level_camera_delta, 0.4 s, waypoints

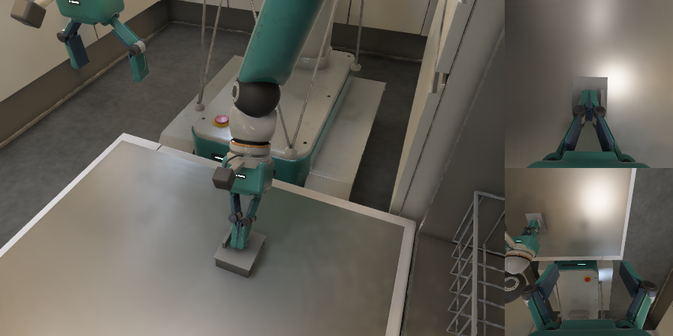R -213 286 521, 0 100 0, -92 0 39, 96. L -31 523 397, -12 86 -50, -92 9 38, 0. Camera 564, -1 68 73, 100 2 0

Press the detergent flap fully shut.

R500501499500500500500 L504457508502500500540
